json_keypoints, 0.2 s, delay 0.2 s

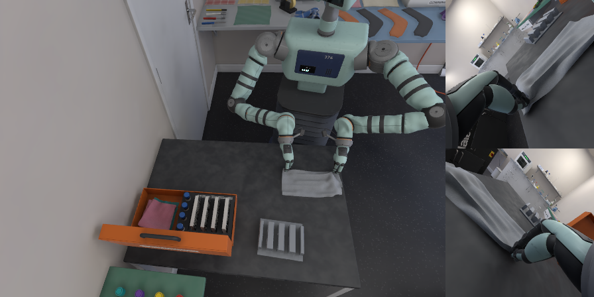R 484 -28 25, 23 7 -97, 93 26 24, 0, tips 11 34 104, 17 36 103, 4 44 106. L 443 169 23, 24 3 -97, -96 -14 -24, 0, tips 11 -39 103, 18 -38 104, 5 -39 104. Base. Camera 1118 -35 1010, -54 -25 -80, -32 94 -8
{"right": {"points": [456.7, -36.0, 141.5, 474.8, -30.6, 22.6, 493.5, -25.3, 27.4], "thumb": [10.5, 34.3, 104.5], "index": [17.2, 35.8, 103.1], "middle": [3.9, 44.4, 106.1]}, "left": {"points": [413.5, 165.7, 139.6, 432.9, 167.6, 20.7, 452.1, 170.3, 25.6], "thumb": [11.4, -38.8, 102.9], "index": [17.9, -38.4, 104.2], "middle": [4.8, -38.9, 104.1]}, "base": [0.0, 0.0, 0.000]}

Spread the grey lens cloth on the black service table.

{"right": {"points": [460.4, -35.4, 150.4, 476.8, -30.5, 31.2, 495.6, -25.2, 35.7], "thumb": [15.4, 55.4, 95.3], "index": [15.3, 26.3, 97.9], "middle": [4.4, 35.4, 101.5]}, "left": {"points": [417.9, 165.9, 147.9, 435.4, 168.3, 28.7, 454.6, 171.0, 33.3], "thumb": [14.8, -55.0, 95.1], "index": [15.9, -27.3, 98.5], "middle": [4.0, -34.5, 102.0]}}
